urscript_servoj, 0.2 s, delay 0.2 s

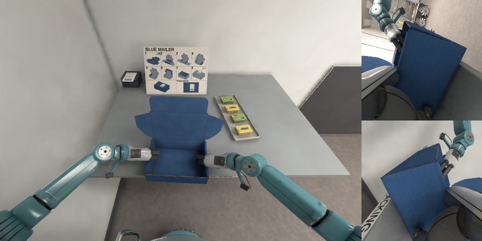R joints 12 33 -38 97 62 -35 -76, 431 -120 24, 51 11 -85, 7 98 16, 9, tips 17 47 119, 21 68 124, 4 73 124. L joints 19 34 -36 87 81 -42 -96, 457 145 23, 49 -17 -85, 6 99 -16, 10, tips 17 -46 119, 21 -68 124, 4 -73 124. Torso joints 390. Base. Head 0 48. Camera 118 0 645, 67 0 -74, 0 -100 0
servoj([0.2181, 0.5802, -0.6548, 1.6949, 1.0856, -0.6159, -1.3309]) # right
rq_move(232) # right
set_thumb([0.017, 0.047, 0.119]) # right
set_index([0.021, 0.068, 0.124]) # right
set_middle([0.004, 0.073, 0.124]) # right
servoj([0.3296, 0.5890, -0.6340, 1.5242, 1.4061, -0.7395, -1.6767]) # left
rq_move(229) # left
set_thumb([0.017, -0.046, 0.119]) # left
set_index([0.021, -0.068, 0.124]) # left
set_middle([0.004, -0.073, 0.124]) # left
set_torso([0.390])
set_base([0.000, 0.000, 0.0000])
set_head([0.0016, 0.8409])

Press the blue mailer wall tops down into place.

servoj([0.2389, 0.5532, -0.6761, 1.6276, 1.1120, -0.5881, -1.3912]) # right
rq_move(255) # right
set_thumb([0.017, 0.054, 0.118]) # right
set_index([0.020, 0.063, 0.123]) # right
set_middle([0.004, 0.067, 0.124]) # right
servoj([0.3400, 0.5497, -0.6409, 1.4552, 1.4194, -0.7253, -1.7444]) # left
rq_move(255) # left
set_thumb([0.017, -0.052, 0.117]) # left
set_index([0.021, -0.062, 0.123]) # left
set_middle([0.004, -0.068, 0.124]) # left
set_torso([0.389])
